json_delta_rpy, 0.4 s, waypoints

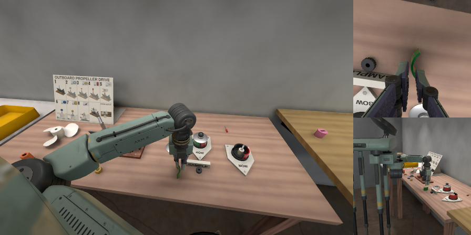R 502 188 76, 0 0 -100, -54 84 0, 10. Base. Camera 231 44 561, 68 40 -61, 51 -86 0

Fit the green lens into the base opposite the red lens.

{"arm": {"position": {"x": -0.2, "y": 0.0, "z": -39.8}, "rotation": {"roll": 0.1, "pitch": 0.0, "yaw": 0.5}, "grip": 0.20}, "base": {"forward": -0.1, "left": 0.0, "turn_left": 0.0}}
